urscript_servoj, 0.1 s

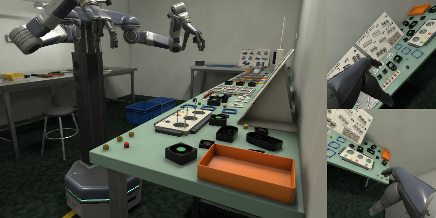R joints 55 84 -51 94 65 -97 27, 533 -296 279, 0 0 -100, 100 0 0, 96, tips 15 -12 123, 24 105 124, 6 106 125, -10 40 66, -21 39 60. L joints 51 83 -54 97 62 -97 34, 532 255 265, 0 0 -100, -100 0 0, 96, tips 15 12 123, 24 -105 124, 6 -106 125, -10 -40 66, -21 -39 60. Torso joints 522. Base. Camera 1277 -791 267, -65 71 -26, 74 67 0
servoj([0.9576, 1.4634, -0.8985, 1.6337, 1.1308, -1.6847, 0.4658]) # right
rq_move(0) # right
set_thumb([0.015, -0.012, 0.123]) # right
set_index([0.024, 0.105, 0.124]) # right
set_middle([0.006, 0.106, 0.125]) # right
set_ring([-0.010, 0.040, 0.066]) # right
set_little([-0.021, 0.039, 0.060]) # right
servoj([0.8845, 1.4528, -0.9487, 1.6957, 1.0884, -1.6875, 0.5922]) # left
rq_move(0) # left
set_thumb([0.015, 0.012, 0.123]) # left
set_index([0.024, -0.105, 0.124]) # left
set_middle([0.006, -0.106, 0.125]) # left
set_ring([-0.010, -0.040, 0.066]) # left
set_little([-0.021, -0.039, 0.060]) # left
set_torso([0.522])
set_base([0.000, 0.000, 0.0000])

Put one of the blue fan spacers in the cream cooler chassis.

servoj([0.9585, 1.4633, -0.8976, 1.6343, 1.1319, -1.6856, 0.4658]) # right
set_index([0.023, 0.106, 0.124]) # right
servoj([0.8846, 1.4534, -0.9484, 1.6966, 1.0889, -1.6890, 0.5932]) # left
set_index([0.024, -0.106, 0.124]) # left
set_middle([0.005, -0.106, 0.125]) # left
set_base([0.037, -0.031, 0.0312])
